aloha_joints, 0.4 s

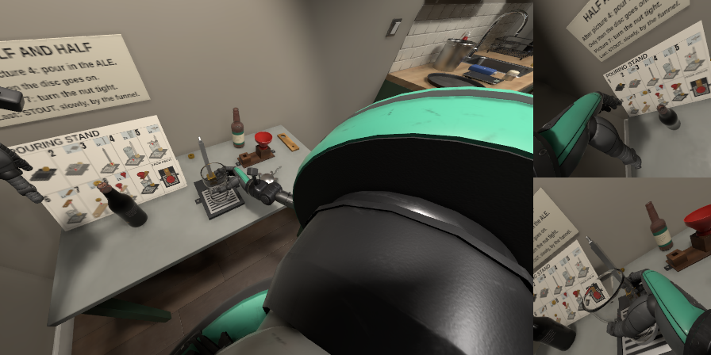R joints -21 29 1 105 35 -5 71, 471 -283 111, 67 67 -33, 71 -71 0, 72, tips 15 4 124, 21 92 125, 4 91 125, -12 89 122, -28 88 109. L joints 57 11 -36 91 19 -99 35, 584 63 331, 0 0 -100, -100 0 0, 96, tips 15 12 123, 21 -106 124, 4 -106 125, -13 -107 122, -28 -104 102. Torso joints 323. Base. Head -50 47. Camera 73 -62 626, 40 -53 -75, -77 -64 4
[0.999, 0.192, -0.620, 1.585, 0.331, -1.723, 0.618, 1.00, 0.015, 0.012, 0.123, 0.021, -0.106, 0.124, 0.004, -0.106, 0.125, -0.013, -0.107, 0.122, -0.028, -0.104, 0.102, -0.371, 0.504, 0.023, 1.824, 0.609, -0.080, 1.231, 0.75, 0.015, 0.004, 0.124, 0.021, 0.092, 0.125, 0.004, 0.091, 0.125, -0.012, 0.089, 0.122, -0.028, 0.088, 0.109, 0.323, 0.000, 0.000, 0.000, -0.878, 0.818]

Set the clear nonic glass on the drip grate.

[0.999, 0.193, -0.620, 1.586, 0.331, -1.723, 0.618, 1.00, 0.015, 0.012, 0.123, 0.021, -0.106, 0.124, 0.004, -0.106, 0.125, -0.013, -0.107, 0.122, -0.028, -0.104, 0.102, -0.363, 0.507, 0.004, 1.795, 0.611, -0.054, 1.228, 0.60, 0.017, 0.035, 0.121, 0.021, 0.075, 0.125, 0.004, 0.082, 0.125, -0.012, 0.086, 0.122, -0.028, 0.087, 0.109, 0.323, 0.000, 0.000, 0.000, -0.876, 0.817]
